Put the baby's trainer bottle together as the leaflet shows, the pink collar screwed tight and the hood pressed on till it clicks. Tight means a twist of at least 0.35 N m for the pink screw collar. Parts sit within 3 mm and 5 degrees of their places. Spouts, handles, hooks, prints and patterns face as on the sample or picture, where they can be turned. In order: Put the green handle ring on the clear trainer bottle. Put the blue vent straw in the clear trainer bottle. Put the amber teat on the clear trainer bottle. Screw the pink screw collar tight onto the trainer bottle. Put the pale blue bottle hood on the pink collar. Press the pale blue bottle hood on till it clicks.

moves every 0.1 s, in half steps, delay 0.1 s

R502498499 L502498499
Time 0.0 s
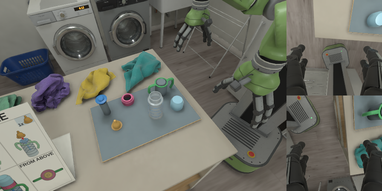C551 R548599404498600494403496475126t518426647i518574647m482574647r482426647e622564410 L565599319499600501457499590126t518574647i518426647m482426647r482574647e641552329

hold
Re498510501
R504498500 L504500500
Re497508499
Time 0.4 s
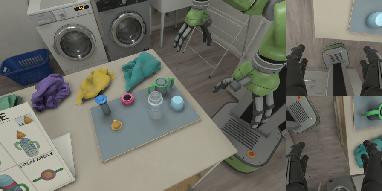C551 R548599403498600494403496475126t518426647i518574647m482574647r482426647e621565410 L565599319499600501457499590126t518574647i518426647m482426647r482574647e641552329

hold
hold
hold
hold
B501499500
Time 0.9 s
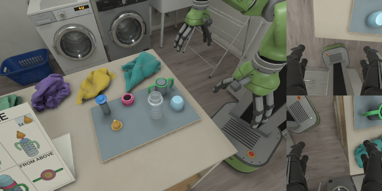C551 R548599404498600494403496475126t518426647i518574647m482574647r482426647e621566410 L565599319499600501457499590126t518574647i518426647m482426647r482574647e641553329

B508494500
B520486500
B531477500
B537472501
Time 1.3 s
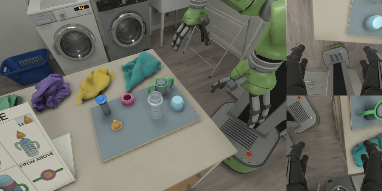C551 R544598403497600494403495475126t518426647i518574647m482574647r482426647e616566409 L561598319498600500457499590126t518574647i518426647m482426647r482574647e636553329

B537472501
B530478500
B517488500
hold
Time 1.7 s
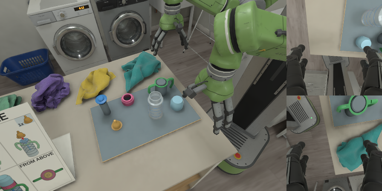C551 R521600401499600494403497475126t518426647i518574647m482574647r482426647e597566408 L538600317500600501457499590126t518574647i518426647m482426647r482574647e617553327

hold
hold
hold
hold
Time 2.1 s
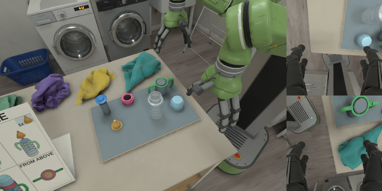C551 R526598401497600494403495475126t518426647i518574647m482574647r482426647e597565408 L543598317498600500457499590126t518574647i518426647m482426647r482574647e617553327

hold
hold
hold
hold
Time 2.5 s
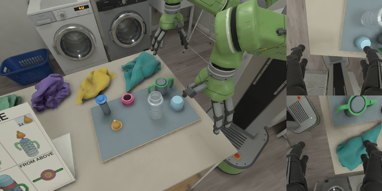C551 R522599401498600494403497475126t518426647i518574647m482574647r482426647e596565408 L540599317499600501457499590126t518574647i518426647m482426647r482574647e616553327

hold
R501494493506476504500t500505500i500495500m500495500r500505500 L531498491500498500500t500494500i500506500m500506500r500494500
R492492486509448507500t500511500i500489500m500489500r500511500 L554500480500496500500t500489500i500511500m500511500r500489500
R492494480508428508500t500511500i500489500m500489500r500511500 L577502472500494500500t500489500i500512500m500512500r500488500
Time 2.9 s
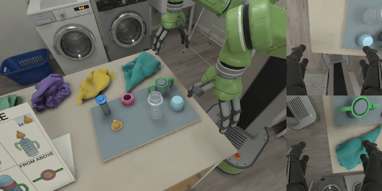C551 R523598400497600496407495462125t518429647i518570647m482570647r482430647e596565408 L545599316499600500456499590124t518570647i518430647m482430647r482570647e618553327

R493496477505414507500t500509499i500489499m500489499r500511499 L591500469500494500500t500491500i500511500m500511500r500489500
R494498476505408507500t500507500i500489500m500489500r500511500e499482498 L584500474t500494500i500511500m500511500r500489500e545512499
R495500478504408505500t500505500i500489500m500489500r500511500 L565498479501496497500t500495500i500511500m500511500r500489500
R493504477504408505500t500506500i500489500m500489500r500511500 L537500489t500495500i500511500m500511500r500489500
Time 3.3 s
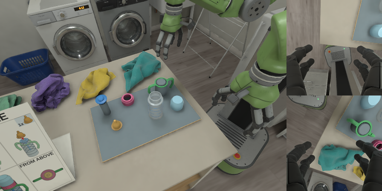C551 R521598395494600497449495414097t518442647i518555647m482555647r482445647e596563407 L561598310498600501453499588097t518558647i518445647m482445647r482555647e633558326

R490506476504406505500t500507500i500496500m500496500r500504500 Lt500493500i500511500m500511500r500489500
R490506476504406505500t500508500i500496500m500496500r500504500 Lt500492500i500504500m500504500r500496500
R491506478505408507500t500501500i500498500m500498500 Lt500491500i500505500m500505500r500495500
R493504477505408507500t500506501i500483499m500483499r500517499 Lt500491500
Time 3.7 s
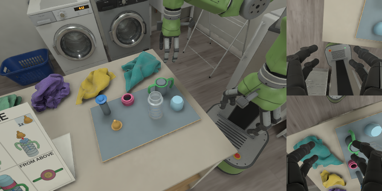C551 R518599389493600496526498404081t518450647i518547647m482547647r482453647e595560407 L564599309499600501452499588077t518548647i518455647m482455647r482545647e636559326

R495502478507408506500t500499500i500499500m500499500r500501500 Lt500499500i500508500m500508500r500492500
R495504478507408506500t500503500i500498500m500498500r500502500 Lt500487498i500526495m500526495r500474495
R493506477505406507500t500502499i500507500m500507500r500493500 Lt500499500i500499500m500499500r500501500
R491506478505406507500 Lt500499500
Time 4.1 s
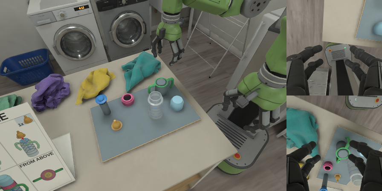C551 R516601384492600496583504444074t518453647i518543647m482543647r482457647e593558406 L564599309499600501452499588051t518538646i518471645m482471645r482529645e636558326

R491506478508408508500i500503500m500503500r500497500e491504495 Li500487501m500487501
R493506477508408508500 Lt500501500i500495500m500495500r500505500e504496500
R494506476507406506500
R494506476507406506500e489502494
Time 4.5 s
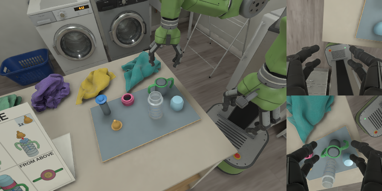C551 R514602380491599495600509502076t518454646i518546647m482546647r482454647e592558405 L564599309499600501452499588067t518541647i518459647m482459647r482542647e636559326

R493506477508408508500e489504494
R493506477508408508500e491500495
R493506477508408508500
R493508477508406508500e491502493
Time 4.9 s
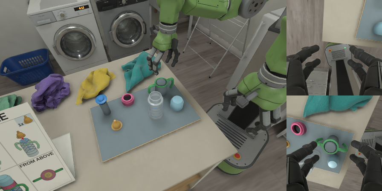C551 R512604374490599494568511573076t518454646i518546647m482546647r482454647e589557403 L564599309499600501452499588067t518542647i518459647m482459647r482542647e636558326

R493508477508406510500e489504494
R493508477510408509500e491498493
R493510477509408507500e491494493
R493512479509410507500
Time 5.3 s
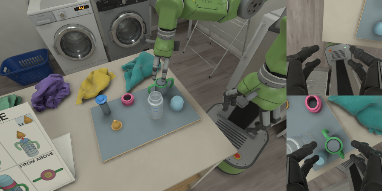C551 R510607369489599494503507600076t518454646i518546647m482546647r482454647e587557402 L564599309499600501452499588067t518542647i518459647m482459647r482542647e636558326

R493512479508414508500
R495512483508428508500
R496512486505448507500
R500508494502472504500
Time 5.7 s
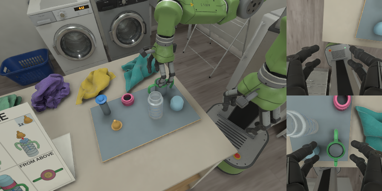C551 R508610365488599493451500587076t518454646i518546647m482546647r482454647e586556401 L564599309499600501452499588067t518542647i518459647m482459647r482542647e636558326

hold
R503498501500500500500
hold
hold
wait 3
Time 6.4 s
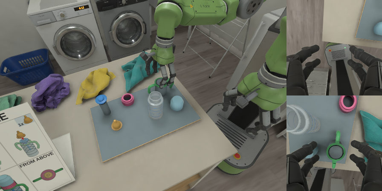C551 R508610365488599493448500585076t518454646i518546647m482546647r482454647e585557401 L564599309499600501452499588067t518542647i518459647m482459647r482542647e636558326

R504498500
hold
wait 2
R500516504t500501500i500499500m500499500r500501500
R499534509t500511500i500485499m500485499r500515499
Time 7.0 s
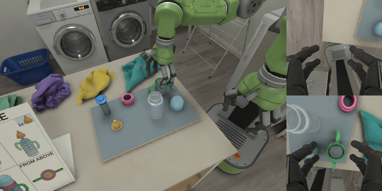C551 R508610365488599493448500586076t518454646i518546647m482546647r482454647e586557401 L564599309499600501452499588067t518542647i518459647m482459647r482542647e636558326

R499540507t500503500i500498500m500498500r500502500
R500534504t500509499i500488499m500488499r500512499
R503520501t500497500i500504500m500504500r500496500
hold
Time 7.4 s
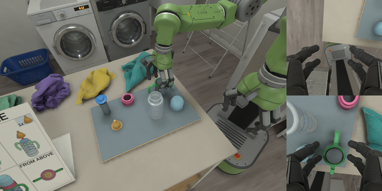C551 R507618366488599493448500586062t518461646i518538646m482538646r482462646e586559401 L564599309499600501452499588067t518542647i518459647m482459647r482542647e636558326

Rm500506500r500494500
Rm500503500r500497500
Rt500503500i500497500m500497500r500503500
Rt500505500i500495500m500495500r500505500
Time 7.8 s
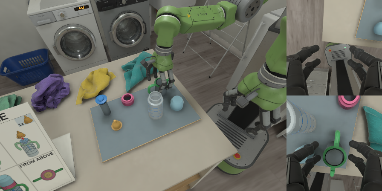C551 R507619366488599493448500586067t518458646i518541646m482541646r482459646e586560401 L564599309499600501452499588067t518542647i518459647m482459647r482542647e636558326

Rt500505500i500495500m500495500r500505500
Rt500502500
Rt500506499i500491499m500491499r500509499
Rt500502500i500497500m500497500r500503500
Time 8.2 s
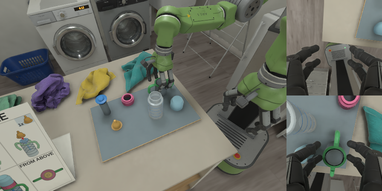C551 R507619366488599493448500586055t518464646i518535646m482536646r482464646e586560401 L564599309499600501452499588067t518542647i518459647m482459647r482542647e636558326

R503496501t500505499i500493499m500492499r500508499
R503484501t500499500i500503500m500499500r500501500
R503466501
R504446498
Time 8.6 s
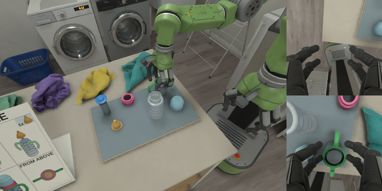C551 R507617366488599493448500586050t518466646i518532646m482536646r482464646e586559401 L564599309499600501452499588067t518542647i518459647m482459647r482542647e636558326

R503428497t500499501i500502501
R501414493e484486492 Le500498500
R498406486e475486487
R496408474e466480480
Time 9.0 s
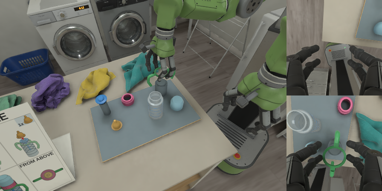C551 R507601365487599493448500585055t518465647i518535647m482536646r482464646e585556401 L564599309499600501452499588067t518542647i518459647m482459647r482542647e637558326

R493416457e461472473 L502498499
R489438437m500498501
R485460422
R484492416r500502501
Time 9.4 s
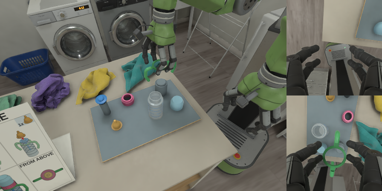C551 R504584352488599493448499586054t518465647i518535647m482537647r482464646e575549392 L564599309499600501452499588067t518542647i518459647m482459647r482542647e637558326

R484520416m500497500
R488550434m500497499r500503500
R492568456
R498566479
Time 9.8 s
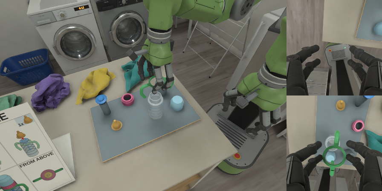C551 R501592338488599494448499586054t518465647i518535647m482536647r482464647e569550385 L564599309499600501452499588067t518542647i518459647m482459647r482542647e637558326

R501552493m500497499
R503528501r500503499
R503508501
hold
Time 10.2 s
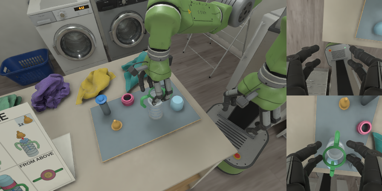C551 R501601336488599493448500585054t518465647i518535647m482536647r482464647e569555385 L564599309499600501452499588067t518542647i518459647m482459647r482542647e637558326

hold
R496510502r500504500
R494520500
R496520502
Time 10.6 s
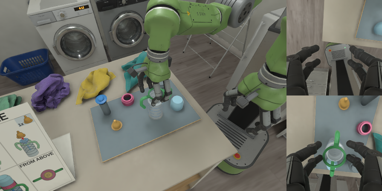C551 R500603336488599493448500586054t518465647i518535647m482536646r482464647e569556385 L564599309499600501452499588067t518542647i518459647m482459647r482542647e637558326

R501516502m500496500
R503508501r500504499
hold
hold
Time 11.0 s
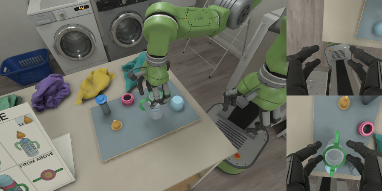C551 R499606336488599493448500586054t518465647i518535647m482536647r482464647e569557385 L564599309499600501452499588067t518542647i518459647m482459647r482542647e637558326

R503500501
R503506501
R503512501
R502514499
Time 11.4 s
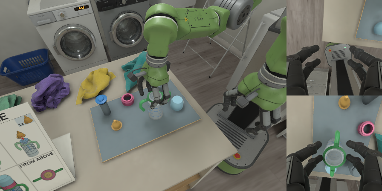C551 R499607336488599493448500586054t518465647i518535647m482536647r482464646e569558385 L564599309499600501452499588067t518542647i518459647m482459647r482542647e637558326

R502512499m500495499
R503508501
hold
hold
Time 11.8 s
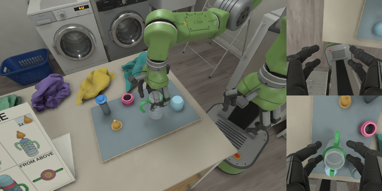C551 R499609336488599493448500586054t518465647i518535647m482536646r482464646e569558385 L564599309499600501452499588067t518542647i518459647m482459647r482542647e637558326

Rt500497500i500503500m500498500r500502500
R503500501t500492500i500508500m500505500r500495500
Rt500489500i500511500m500509500r500490500
Rm500511500r500489500
R502498499m500507500r500493500
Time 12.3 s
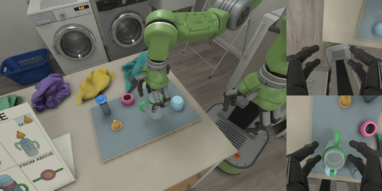C551 R499610336488599493448500586072t518456647i518544647m482541647r482458647e569559385 L564599309499600501452499588067t518542647i518459647m482459647r482542647e637558326

hold
hold
R503492501
R503472501
R496448502
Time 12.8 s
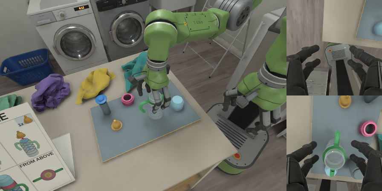C551 R499609336488599493448500585077t518454647i518546647m482546647r482453647e569558385 L564599309499600501452499588067t518542647i518459647m482459647r482542647e637558326

R476436504498502505500
R453438507495504509500
R430456510493508514500
R416480511490510517500
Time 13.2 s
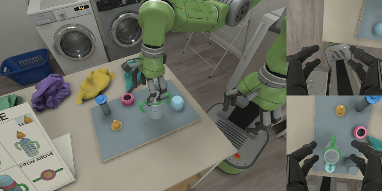C551 R494597337484598491449500586077t518454647i518546647m482546647r482453647e566554384 L564599309499600501452499588067t518542647i518459647m482459647r482542647e637558326

R410498512491508519500
R410506512491508519500
R411512511489510520500
R411516511490510522500
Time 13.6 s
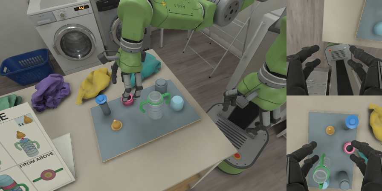C551 R474596339472595486455500589077t518454647i518546647m482546647r482453647e558553384 L564599309499600501452499588067t518542647i518459647m482459647r482542647e637558326

R414520512491510521500
R420522510492508518500
R438524508494506516500
R459522506495504513500
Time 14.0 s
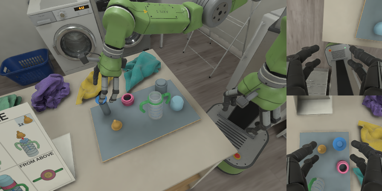C551 R454600341458589483462500592077t518454647i518546647m482546647r482453647e550553384 L564599309499600501452499588067t518542647i518459647m482459647r482542647e637558326

R482514503
R498504501
hold
hold
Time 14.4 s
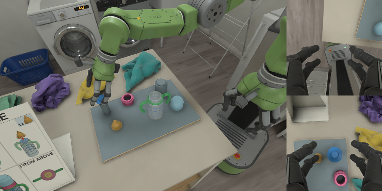C551 R448603342454587482463500593077t518454647i518546647m482546647r482453647e548554384 L564599309499600501452499588067t518542647i518459647m482459647r482542647e637558326

R497514499t500503500i500498500m500497500r500503500
R494530500t500505500i500495500m500495500r500505500
R496534502m500495500r500505500
R500528500t500504500i500495500m500495500r500505500
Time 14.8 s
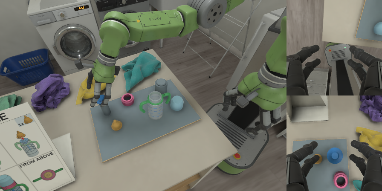C551 R447607342453587482463500593071t518457647i518544647m482543647r482456646e547554384 L564599309499600501452499588067t518542647i518459647m482459647r482542647e637558326

R502512499t500501500i500499500m500498500r500502500
Rt500505499i500493499m500493499r500507499
R504496500t500502500i500498500m500498500r500502500
Rt500504500i500495500m500495500r500505500
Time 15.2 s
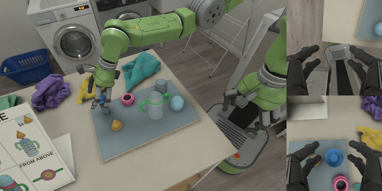C551 R447610342453586482463500593061t518461646i518538646m482538646r482462646e547555384 L564599309499600501452499588067t518542647i518459647m482459647r482542647e637558326

Rm500498500
Rt500505500i500495500m500495500r500505500
Rt500505500i500495500m500495500r500505500
R504498500t500505500i500495500r500505500
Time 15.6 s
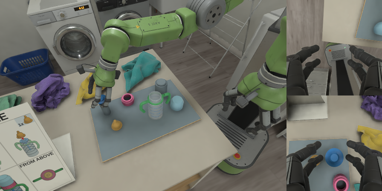C551 R447610342453586482463500593053t518465647i518534647m482534646r482466646e547555384 L564599309499600501452499588067t518542647i518459647m482459647r482542647e637558326

R504498500t500505500i500495500m500495500r500505500
Rt500503499i500495499
Rt500507498i500490498m500490498r500510498
Rt500510497i500485496m500485496r500515496
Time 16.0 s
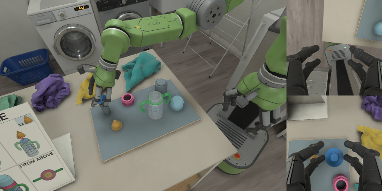C551 R447611342453586482463500593043t518471646i518529647m482530646r482470646e547555384 L564599309499600501452499588067t518542647i518459647m482459647r482542647e637558326

R502494499t500510498i500486496m500483496r500517496
R502480499t500496502i500507502m500500501r500500501
R503460501
R504436500i500511503
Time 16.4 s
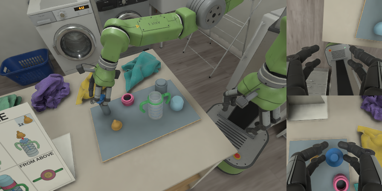C551 R447609342453586482463500593022t518479645i518517644m482529646r482471646e547554384 L564599309499600501452499588067t518542647i518459647m482459647r482542647e637558326

R509416501
R527412497t500499500m500498500
R549422497r500502499
R575442497
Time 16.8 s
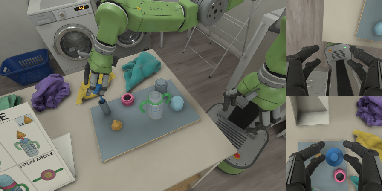C551 R450591341453586481463500593040t518472647i518528647m482530647r482470647e550552384 L564599309499600501452499588067t518542647i518459647m482459647r482542647e637558326

R596460497m500497499r500503499
R606472495
R608476494
R608478494m500497499
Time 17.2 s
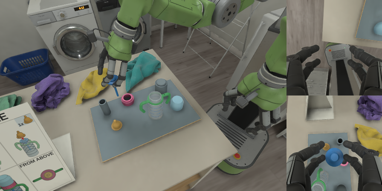C551 R470582341452586481463500593040t518472647i518528647m482529647r482470647e565557387 L564599309499600501452499588067t518542647i518459647m482459647r482542647e637558326

R606478495
R606482495r500503500
R602486494
R585494495m500496499
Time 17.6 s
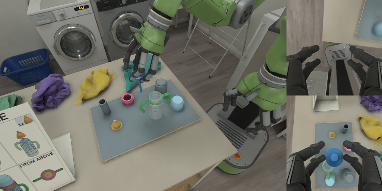C551 R490578340452586481463500593040t518472647i518528647m482529647r482470647e576560390 L564599309499600501452499588067t518542647i518459647m482459647r482542647e637558326

R561504496r500504499
R534506499
hold
Rr500505499
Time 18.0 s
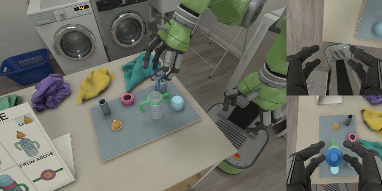C551 R504578339453586482463500593040t518472647i518528647m482529646r482471647e585562394 L564599309499600501452499588067t518542647i518459647m482459647r482542647e637558326

hold
hold
R493512494
R485530489m500496500
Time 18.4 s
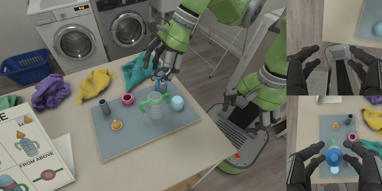C551 R503578339453586482463500593040t518472647i518528647m482529646r482471647e584562394 L564599309499600501452499588067t518542647i518459647m482459647r482542647e637558326

R486552493r500505499
R494568496
R500574500m500495499r500505499
R503566501
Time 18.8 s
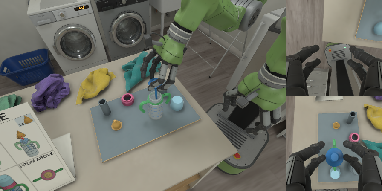C551 R500589337454587482463500593040t518472647i518528647m482529647r482471647e584565394 L564599309499600501452499588067t518542647i518459647m482459647r482542647e637558326

R503548503
R503530501
R503522501m500495499
R502516499m500494499r500506499
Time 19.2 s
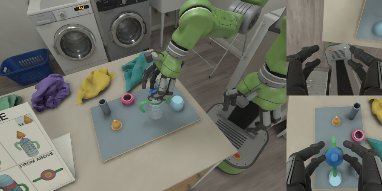C551 R500601337453587482463500593040t518472647i518528647m482529647r482471647e586569396 L564599309499600501452499588067t518542647i518459647m482459647r482542647e637558326

R503508501
R503502501
R503500501
hold
